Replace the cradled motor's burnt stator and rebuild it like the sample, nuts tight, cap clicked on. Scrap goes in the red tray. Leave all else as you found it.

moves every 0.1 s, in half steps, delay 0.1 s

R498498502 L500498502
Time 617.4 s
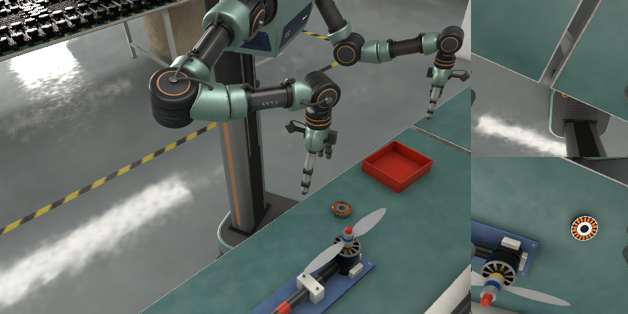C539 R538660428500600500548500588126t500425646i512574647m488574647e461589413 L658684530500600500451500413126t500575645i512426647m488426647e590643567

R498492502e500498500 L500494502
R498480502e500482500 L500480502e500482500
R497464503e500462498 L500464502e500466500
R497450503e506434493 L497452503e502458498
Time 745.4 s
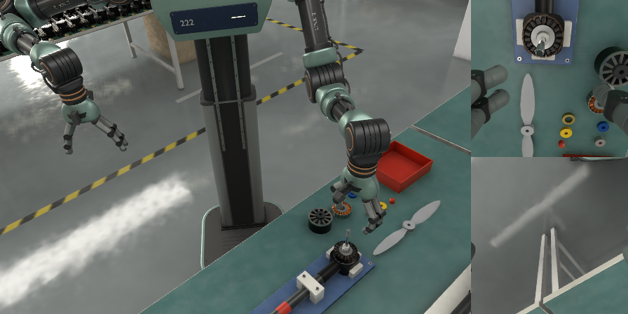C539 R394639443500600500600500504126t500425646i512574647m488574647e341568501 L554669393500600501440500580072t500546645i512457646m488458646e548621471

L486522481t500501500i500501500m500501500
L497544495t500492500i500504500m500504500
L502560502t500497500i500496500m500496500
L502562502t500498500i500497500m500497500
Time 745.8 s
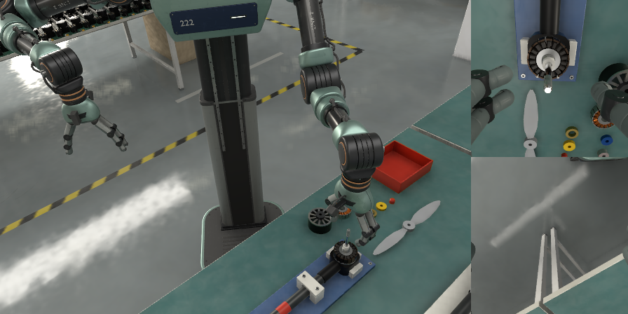C539 R394639443500600500600500504126t500425646i512574647m488574647e341568501 L552675390500600500440500580065t500544646i512461646m488461647e546620469

L502554502
L500540502
L502530502
L502516502
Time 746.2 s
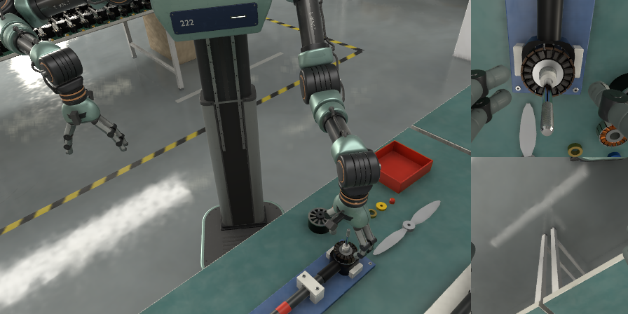C539 R394639443500600500600500504126t500425646i512574647m488574647e341568501 L551686390500600500440500580068t500543646i512458646m488458646e546620469

L502506502
hold
hold
L502500502
L502512502
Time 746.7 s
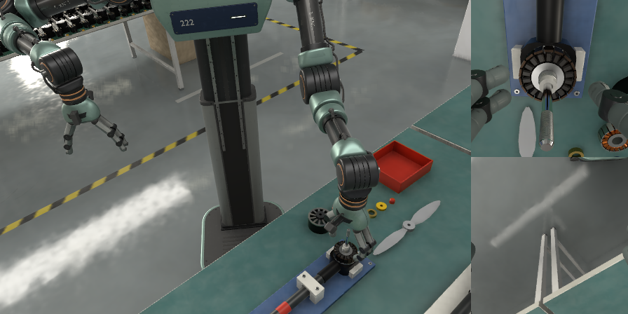C539 R394639443500600500600500504126t500425646i512574647m488574647e341568501 L551688390500600500440500580068t500543646i512458646m488458646e545620469

L502526502
L502532502498502500500
L502532502498504500500t500496500i500504500m500504500
L502520502t500495500i500505500m500505500
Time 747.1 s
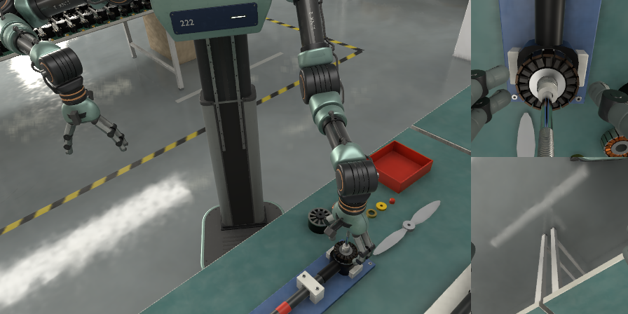C539 R394639443500600500600500504126t500425646i512574647m488574647e341568501 L551692390500600500441500581068t500543646i512458646m488458646e545620468

L502506500500500500500t500495500i500505500m500505500
Lt500495500i500505500m500505500
L502496502500498500500t500495500i500505500m500505500
Lt500495500i500505500m500505500
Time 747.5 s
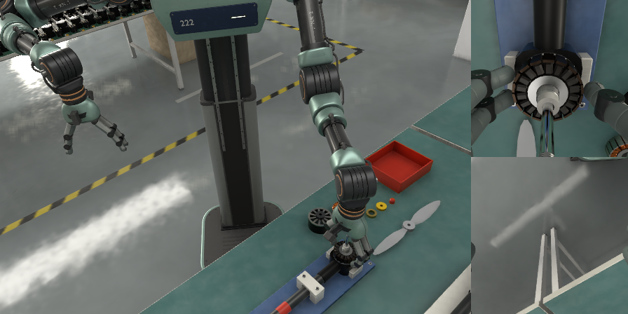C539 R394639443500600500600500504126t500425646i512574647m488574647e341568501 L552695390500600500441500581058t500538646i512463646m488463647e545619468

L502498502500498500500t500495500i500505500m500505500
Lt500499500i500501500m500501500
Lt500494499i500504500m500504500
Lt500489498i500507499m500507499
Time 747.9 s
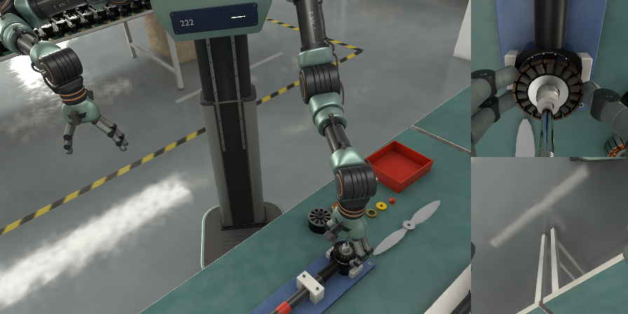C539 R394639443500600500600500504126t500425646i512574647m488574647e341568501 L552695390500600500441500580051t500535646i512466647m488467647e545619468

Lt500485496i500510498m500510498
L502496502t500486497i500510498
L502484502t500486497i500512498m500511498
L502470502
L502452502
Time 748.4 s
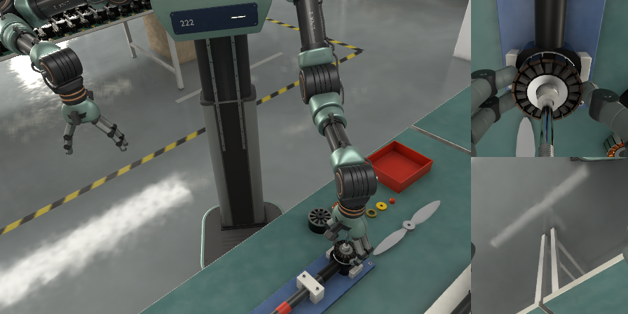C539 R394639443500600500600500504126t500425646i512574647m488574647e341568501 L552693390500600500441500580050t500533645i512466647m488467647e545620468

L502436502
L500428502
L500426502
L502424502
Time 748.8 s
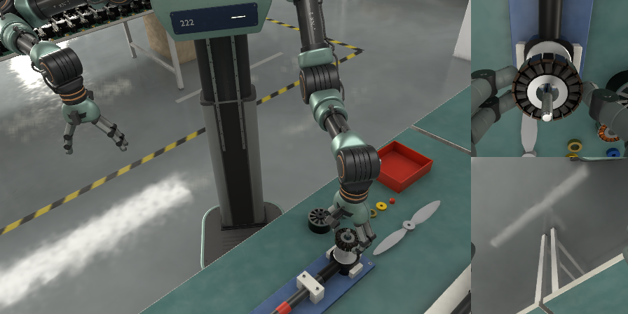C539 R394639443500600500600500504126t500425646i512574647m488574647e341568501 L551680390500600500440500580050t500533645i512466647m488467647e546621470

L503424503500498500500
L510438512500488500500
L519454525500478500500
L539472549500468500500
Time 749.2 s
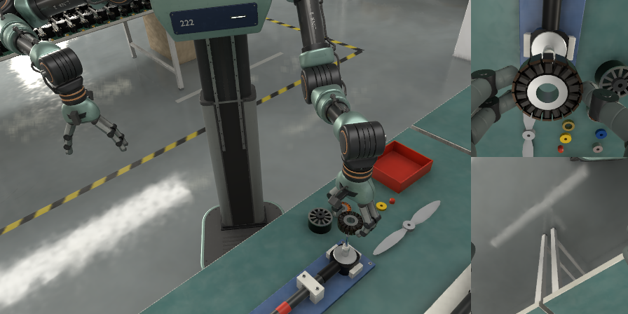C539 R394639443500600500600500504126t500425646i512574647m488574647e341568501 L553666392501600500434501575050t500533645i512466647m488467647e548621471

L557484569500464500500
L568496584500460502500
L569504586500460502500
L569510586502460500500
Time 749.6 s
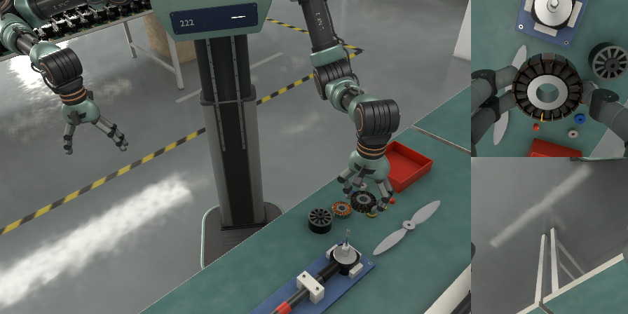C539 R394639443500600500600500504126t500425646i512574647m488574647e341568501 L566664408500600499416501554050t500533645i512466647m488467647e562625486

L566512584502462500500
L566514582500462500500
L566518584500460500500
L567520586500460500500
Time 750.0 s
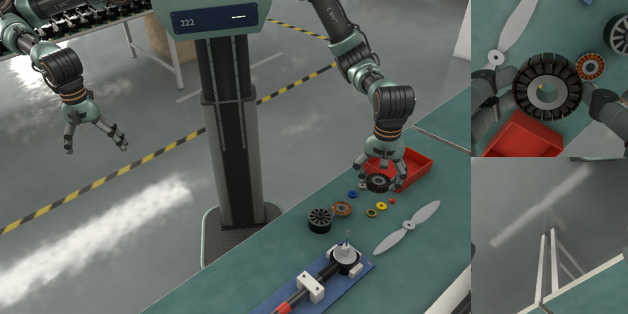C539 R394639443500600500600500504126t500425646i512574647m488574647e341568501 L578667423501600500405501532050t500533645i512466647m488467647e577622499

L567522586500460500500
L566522582500460500500
L564526581500460502500
L566528584500460502500
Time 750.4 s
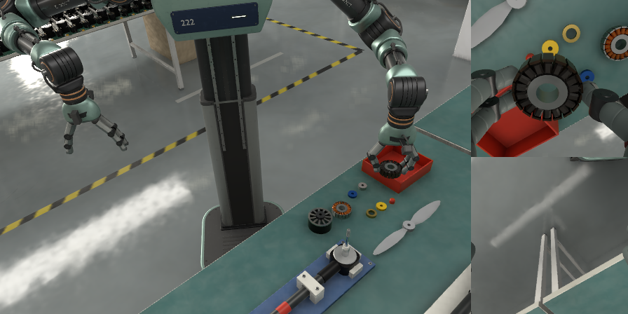C539 R394638443500600500600500504126t500425646i512574647m488574647e341568501 L592672440501600500400501503050t500533645i512466647m488467647e597608517

L564530581500462500500
L563532579500460500500
L559536576500460500500
L556542571500460500500
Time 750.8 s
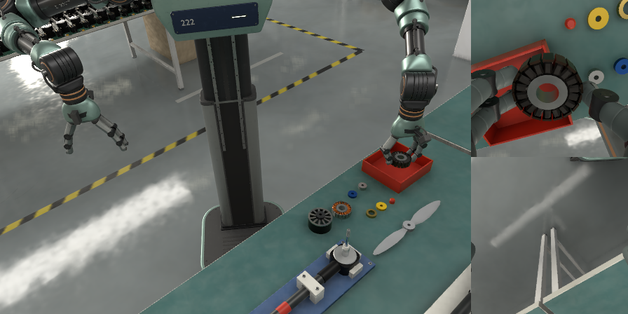C539 R394638443500600500600500504126t500425646i512574647m488574647e341568501 L606680457500600500403500474050t500533645i512466647m488467647e612583525

L550546564500462500500
L534538542500466500500
L517530524500472500500
L504514509500484498500
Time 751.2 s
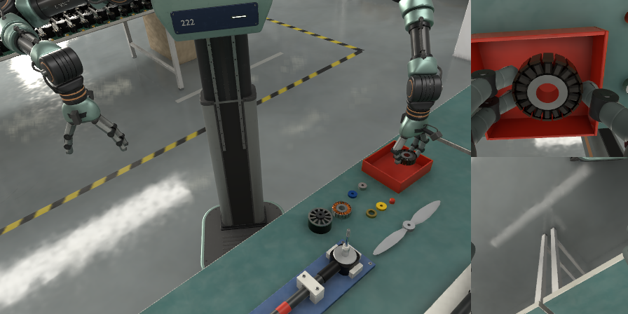C539 R394638443500600500600500504126t500425646i512574647m488574647e341568501 L615690468500600500415500448050t500533645i512466647m488467647e613578528

hold
L498498502
hold
L500500500
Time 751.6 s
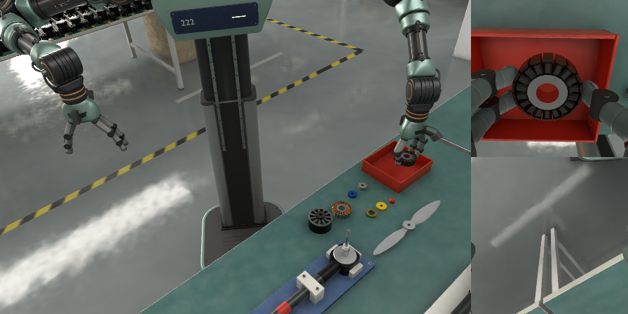C539 R394639443500600500600500504126t500425646i512574647m488574647e341568501 L615690469500600500416501445050t500533645i512466647m488467647e612580529

L504510499500498500500
L511522498
L515532497498496500500
L519538496498494500500
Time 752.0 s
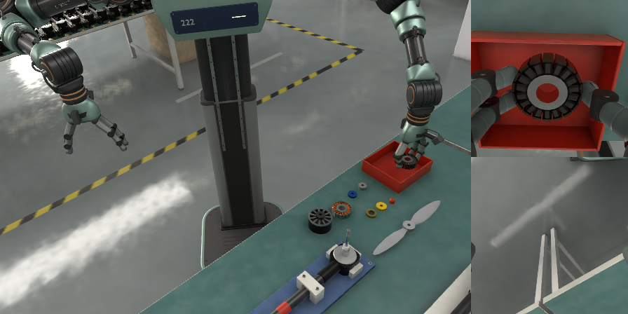C539 R394638443500600500600500504126t500425646i512574647m488574647e341568501 L617694468500600500417501444050t500533645i512466647m488467647e610585530

L515544497500494500500
L506546499500496500500
L502544502
L500538500500498500500
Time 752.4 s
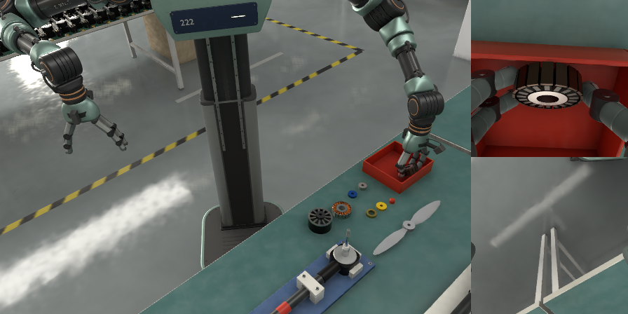C539 R394639443500600500600500504126t500425646i512574647m488574647e341568501 L619704468500600500419500441050t500534645i512466646m488467647e601600530

L500520498
hold
hold
hold
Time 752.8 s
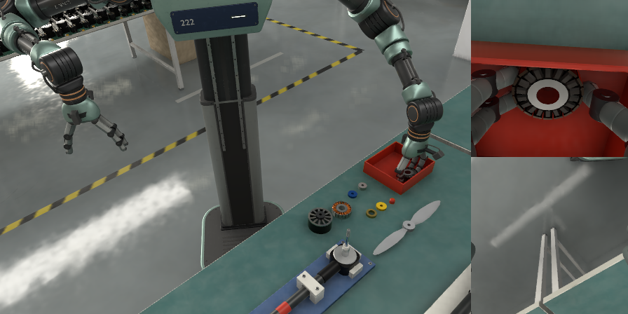C539 R394639443500600500600500504126t500425646i512574647m488574647e341568501 L619706467500600500419500441049t500534645i512467647m488468646e599603529

hold
hold
hold
hold
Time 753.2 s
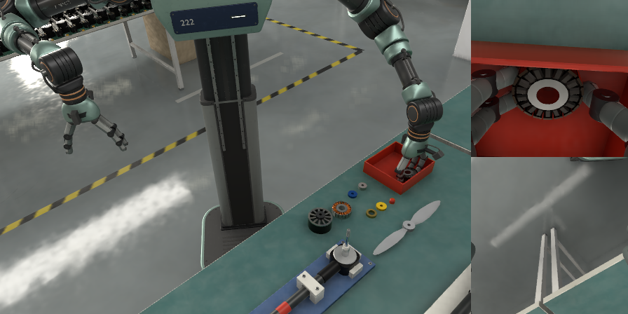C539 R394639443500600500600500504126t500425646i512574647m488574647e341568501 L619706467500600500419500441049t500534645i512467647m488468646e599603529

hold
L500498502
hold
hold
L502500502
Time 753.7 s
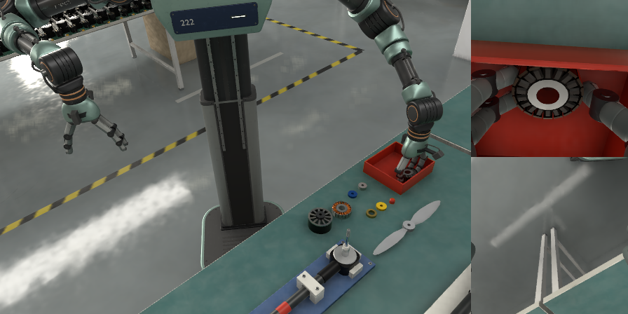C539 R394639443500600500600500504126t500425646i512574647m488574647e341568501 L619706467500600500419500441049t500534645i512467647m488467646e599603529

L502502502500500500500t500490498i500508498m500507499
Lt500497500i500502500m500502500
L501502504498502500500t500501500i500499500m500499500
Lt500502500i500498500m500498500
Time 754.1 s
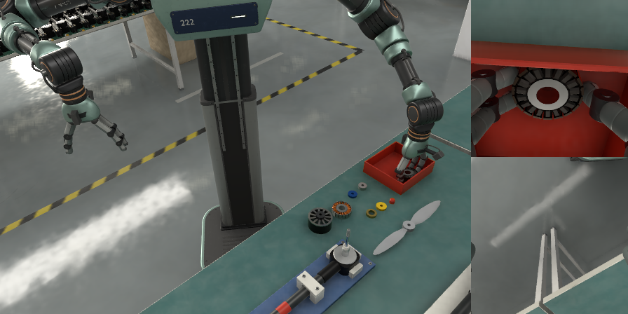C539 R394639443500600500600500504126t500425646i512574647m488574647e341568501 L619706467500600501419500441050t500534645i512466647m488467646e599603529

L501498504500502500500t500503500i500497500m500497500
Lt500504500i500495500m500496500
L500492502t500508500i500492500m500493501
L500482502t500506500i500494500
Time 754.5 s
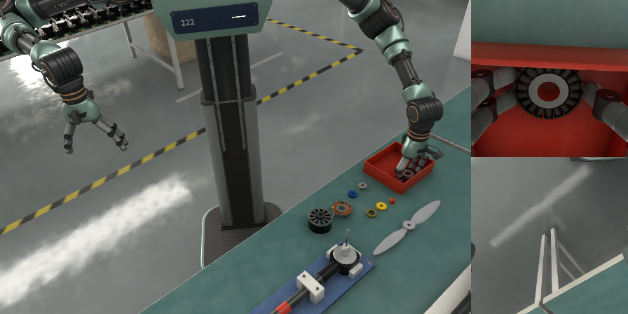C539 R394638443500600500600500504126t500425646i512574647m488574647e341568501 L619707467500600500419500442056t500537646i512463647m488464646e599603529

L502472502500498500500
L500454500m500498500
L500442502498498500500
L500448502
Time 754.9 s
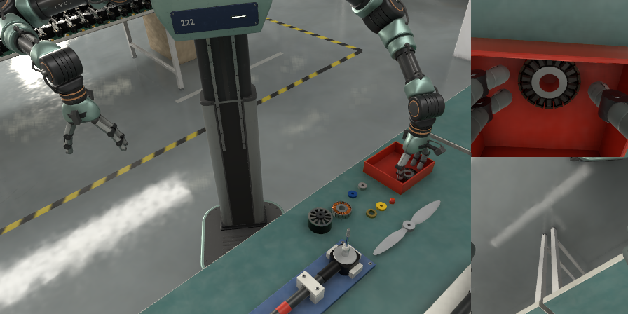C539 R394638443500600500600500504126t500425646i512574647m488574647e341568501 L619699467500600500419500441068t500543646i512458647m488459647e606593531

L499468504
L500484502
L500494502
hold
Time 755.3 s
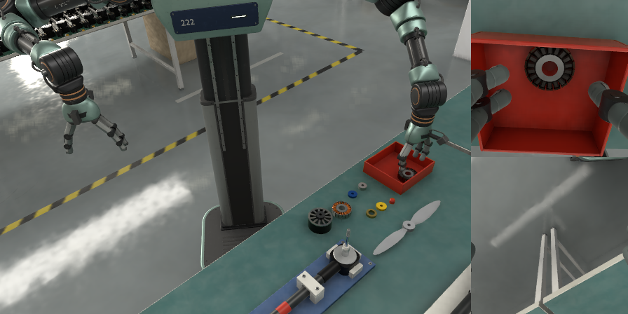C539 R394639443500600500600500504126t500425646i512574647m488574647e341568501 L619694467500600499419500441068t500543646i512458647m488458647e609586530

hold
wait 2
L498498502
hold
L498500502
